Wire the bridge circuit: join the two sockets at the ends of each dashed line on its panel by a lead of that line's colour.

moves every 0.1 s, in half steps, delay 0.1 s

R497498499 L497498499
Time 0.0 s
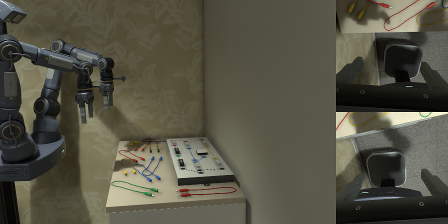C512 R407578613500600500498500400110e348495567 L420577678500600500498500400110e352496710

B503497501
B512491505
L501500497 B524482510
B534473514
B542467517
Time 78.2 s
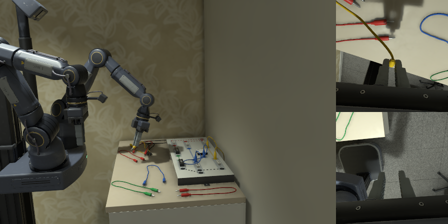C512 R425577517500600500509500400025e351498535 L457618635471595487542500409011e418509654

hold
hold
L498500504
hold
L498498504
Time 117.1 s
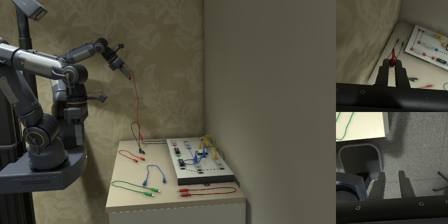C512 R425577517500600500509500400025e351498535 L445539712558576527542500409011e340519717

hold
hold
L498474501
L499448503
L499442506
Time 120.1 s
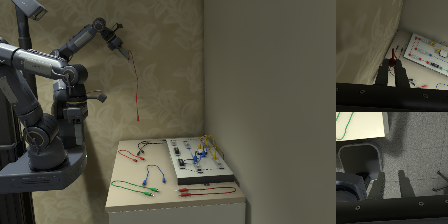C512 R425577517500600500509500400025e351498535 L445512716558576527542500409011e347511711

hold
hold
hold
hold
hold
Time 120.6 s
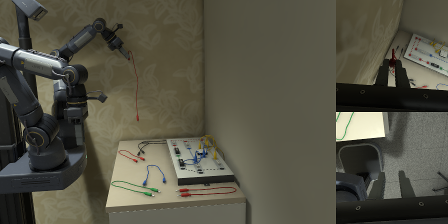C512 R425577517500600500509500400025e351498535 L445512716558576527542500409011e347511711

hold
hold
hold
hold
hold
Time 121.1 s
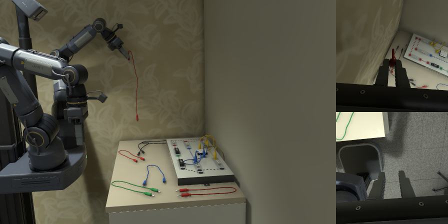C512 R425577517500600500509500400025e351498535 L445512716558576527542500409011e347511711

hold
hold
hold
hold
hold
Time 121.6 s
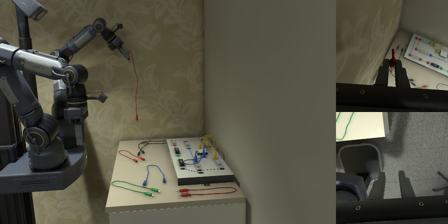C512 R425577517500600500509500400025e351498535 L445512716558576527542500409011e347511711

hold
hold
hold
hold
hold
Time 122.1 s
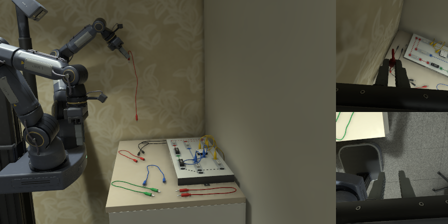C512 R425577517500600500509500400025e351498535 L445512716558576527542500409011e347511711

hold
hold
hold
hold
hold
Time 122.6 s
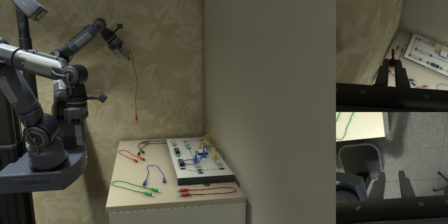C512 R425577517500600500509500400025e351498535 L445512716558576527542500409011e347511711

hold
hold
hold
hold
hold
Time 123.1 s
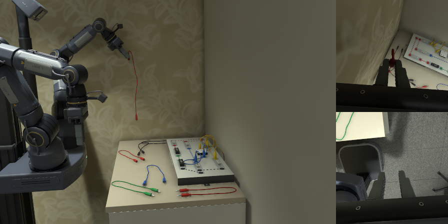C512 R425577517500600500509500400025e351498535 L445512716558576527542500409011e347511711

L488512479500496500500
L475526459500492500500
L464538444500482500500e485514510
L459546433498474501500
L459546429498468501500
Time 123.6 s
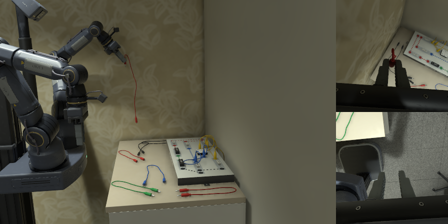C512 R425577517500600500509500400025e351498535 L440518707556576533551500414011e344512712

L459548429500464500500
L463550431500462500500
L471554433498464501500
L487556439498464501500
L504556449498468501500
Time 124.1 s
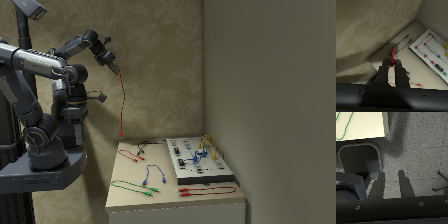C512 R425577517500600500509500400025e351498535 L431532689542576549576500435011e345508707

L528554464498472501500
L551552480499476498500
L574546498499484498500
L587540511500492500500
L594538518500496500500
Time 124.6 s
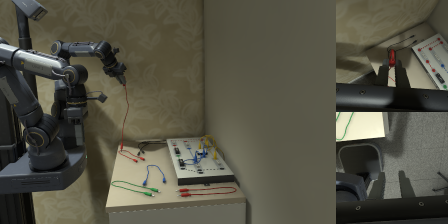C512 R425577517500600500509500400025e351498535 L443546683530576557588500453011e358498694

L596536520
L597540521499504498500
L596544520499508498500
L590546518501510497500e566498455
L590550518501512497500
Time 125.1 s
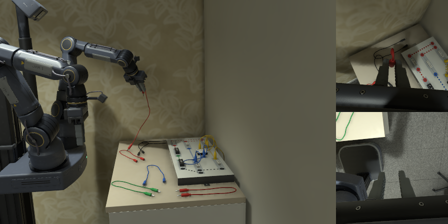C512 R425577517500600500509500400025e351498535 L468557688530577556588501452011e376494680

L591554516499512498500
L589558514499512498500
L586558512501512497500
L583560511502512499500
L580564511500512500500
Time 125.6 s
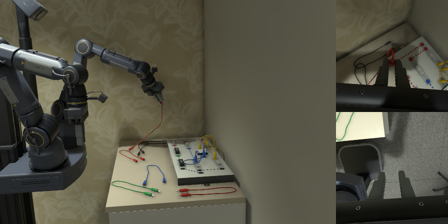C512 R425577517500600500509500400025e351498535 L492573692536577553583500444011e397497670

L579568509499512498500
L574570505499512498500
L570574503501512497500
L565578504501512497500
L560582503502512499500
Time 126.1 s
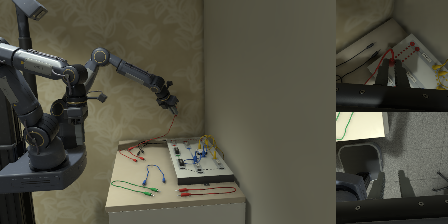C512 R425577517500600500509500400025e351498535 L512594693540577550577500437011e417509666

L552586501500512500500
L542590501499512498500
L524580500499510498500
L509566499
L500546500
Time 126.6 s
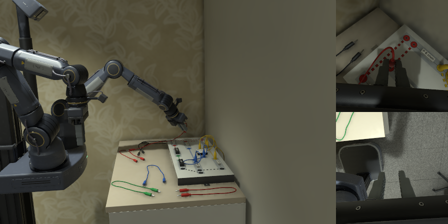C512 R425577517500600500509500400025e351498535 L522617693544577546571500430011e432524664

L498530501
L498514501
hold
hold
hold
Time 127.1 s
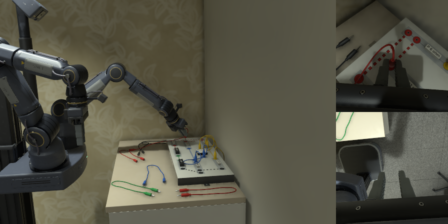C512 R425577517500600500509500400025e351498535 L522623694545577545571500430011e435528663

hold
hold
L498496501
hold
hold
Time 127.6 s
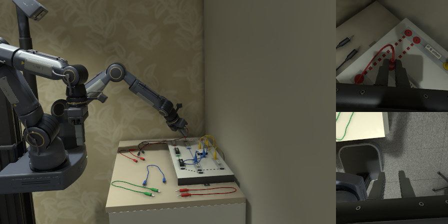C512 R425577517500600500509500400025e351498535 L522622694545577545571500430011e435528663

hold
L497500502
L497502502
L497504502
L497508502
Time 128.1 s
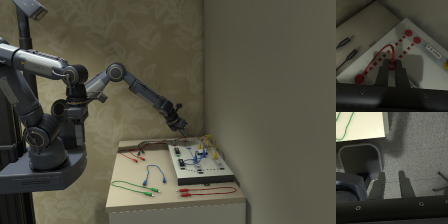C512 R425577517500600500509500400025e351498535 L522623694545577545571500430011e435528663

L497510502
L498510501
L498510501
L497510499
L496512501
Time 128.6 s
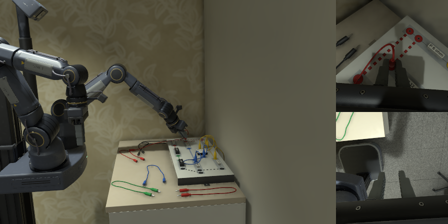C512 R425577517500600500509500400025e351498535 L522625694545577545571500430011e436529662

L496514501
L496516501499500503500
L493514500
L494516502
L494520502
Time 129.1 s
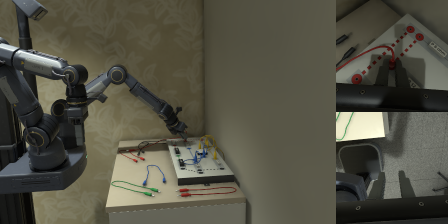C512 R425577517500600500509500400025e351498535 L522627694546576546571500430011e437530661

L494522502
L494526502497498507500
L491524501
L489526502
L489530502
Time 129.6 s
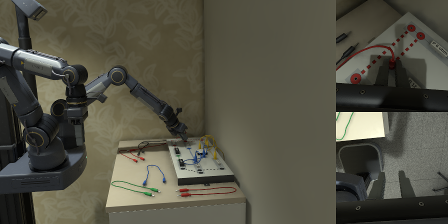C512 R425577517500600500509500400025e351498535 L522629694545576546572500430011e438532661

L489532502
L499500503500500500500
hold
hold
hold
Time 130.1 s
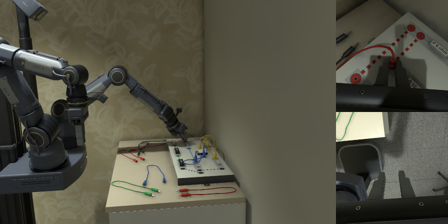C512 R425578517500600500509500400025e351498535 L522629694545576547572500430011e438531660

hold
L499498503
L499496503
hold
hold
L499496503500500500514
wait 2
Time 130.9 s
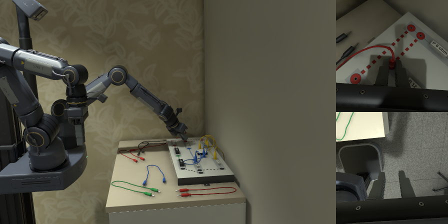C512 R425577517500600500509500400025e351498535 L522629694545576546571500430011e438531660

hold
hold
hold
L494492495497502502500
L485476489491504508500
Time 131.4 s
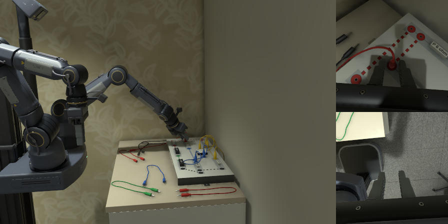C512 R425577517500600500509500400025e351498535 L522628694545576546572500430025e438531660

L471460486484504516500
L457454483479508522500
L446454481475510527500
L438458480474510530500
L432464481474510530500
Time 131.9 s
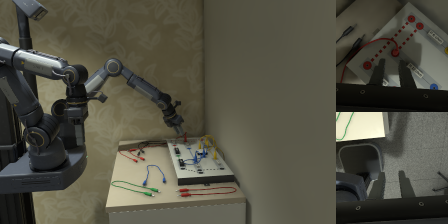C512 R425577517500600500509500400025e351498535 L514619690535588532567500426025e429522674

L427470485476510529500
L422478488476510529500
L420486489477510530500
L418490490478510532500
L415496493476510533500
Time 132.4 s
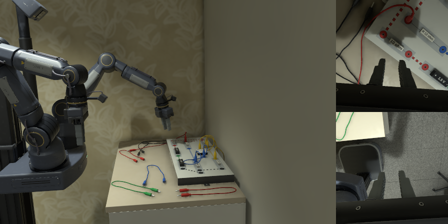C512 R425577517500600500509500400025e351498535 L495612686512599509560500420025e420516687

L416500494478508532500
L417506496478508532500
L417510496479510533500
L421514498479510533500
L424518499481510532500
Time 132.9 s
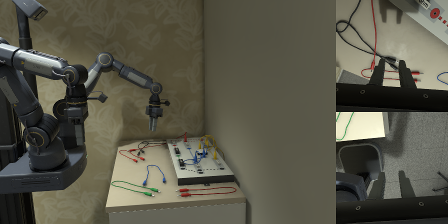C512 R425577517500600500509500400025e351498535 L474612684483598489553500415025e415516694

L425524500482510534500e511526527
L431528501484510533500
L436534502484510533500
L445538501484510533500
L452542501485508535500
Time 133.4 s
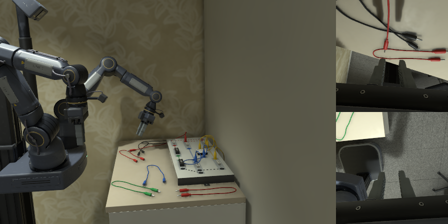C512 R425577517500600500509500400025e351498535 L455619684454586477545500411025e419523700

L464544500485508532500
L477540501488508525500
L487532502492506520500
L493522500495504513500
L497514499497502507500
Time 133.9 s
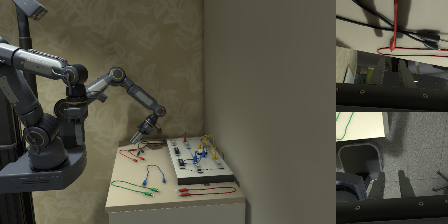C512 R425577517500600500509500400025e351498535 L447630684432567471538500408025e429539702

hold
hold
hold
L497518499501504502500
L496538498501506502500
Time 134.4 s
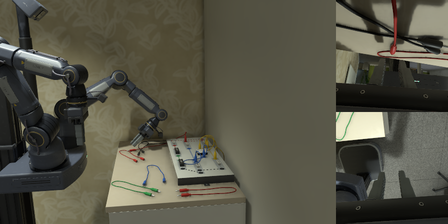C512 R425577517500600500509500400025e351498535 L447632684429565471537500407025e430541702

L496538498500506500500
L497524499
L498510501
hold
hold
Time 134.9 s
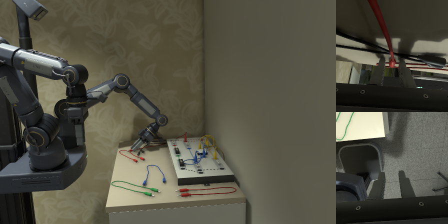C512 R425577517500600500509500400025e351498535 L447639684428564474534500406025e433546702

L500500500502500499475
hold
hold
L500500500500500500500
hold
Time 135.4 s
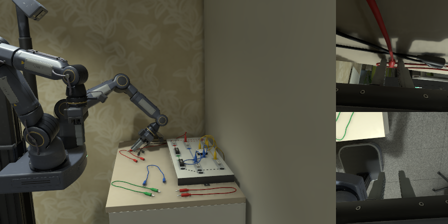C512 R425577517500600500509500400025e351498535 L447639684428564474534500406013e433546702

hold
L497496502502500499500
L498476501503498493500
L503448501505496487500
L513420501507494478500
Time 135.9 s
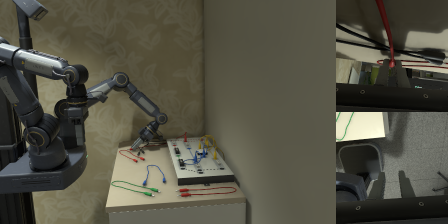C512 R425577517500600500509500400025e351498535 L447636684430567474535501406011e432544702

L523402501509492474500
L534398501511492473500
L547400502512492472500
L563408503514490471500e462452487
L573414504514490471500
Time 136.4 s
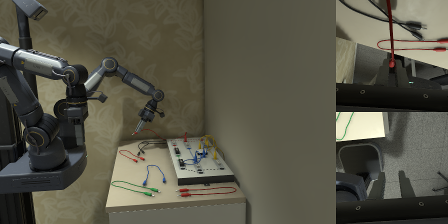C512 R425577517500600500509500400025e351498535 L457611685450584478542501409011e419523699

L580426504512492472500
L592432503514492471500
L596444502516490470500
L603450505517490469500
L605460506517492469500
